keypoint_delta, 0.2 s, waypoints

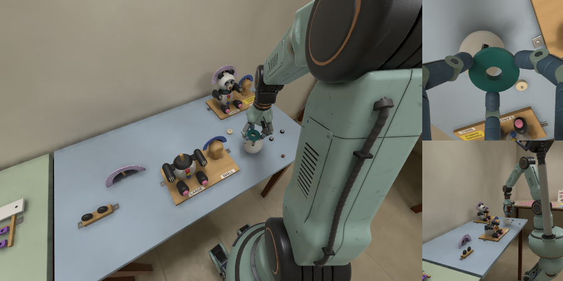R 177 523 444, 2 100 0, -88 2 48, 51, tips 0 -32 146, 30 16 146, -29 17 146. Base. Head -31 52. Camera 675, 0 79 62, 100 0 0

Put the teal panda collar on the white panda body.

R452485485488500510510500485t500503500i496498499m505497499 E500500
